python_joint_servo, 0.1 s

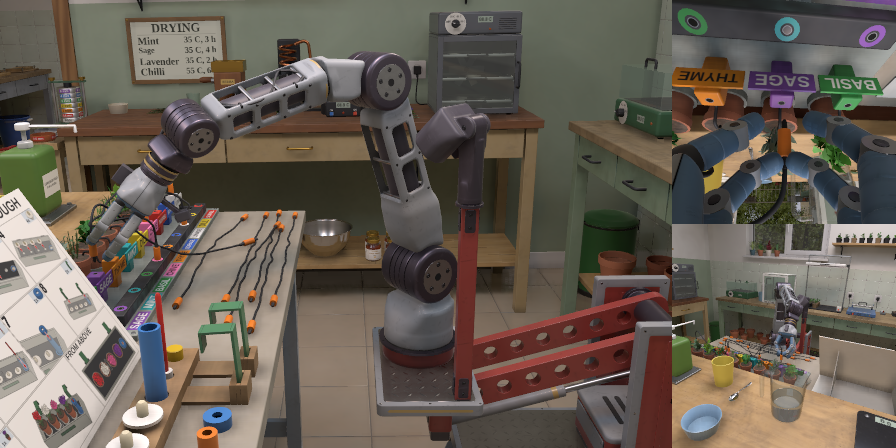R joints -33 10 94 -26 42 -50, 870 291 923, 64 8 -76, -12 99 0, 30, tips 18 -23 147, 18 23 147, -18 9 145, -18 -9 144. Torso joints 77. Base. Camera 437 1382 1295, 3 -95 -30, -100 -2 -2
arm.servo_j([-0.585, 0.182, 1.633, -0.446, 0.727, -0.864])
arm.gripper.move(0.030)
arm.move_thumb(0.018, -0.023, 0.147)
arm.move_index(0.018, 0.023, 0.147)
arm.move_middle(-0.018, 0.009, 0.145)
arm.move_ring(-0.018, -0.009, 0.144)
torso.move(0.077)
base.move(0.000, 0.000, 0.000)

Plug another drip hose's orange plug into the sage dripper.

arm.servo_j([-0.587, 0.183, 1.686, -0.508, 0.670, -0.806])
arm.move_middle(-0.018, -0.005, 0.138)
arm.move_ring(-0.018, 0.004, 0.138)
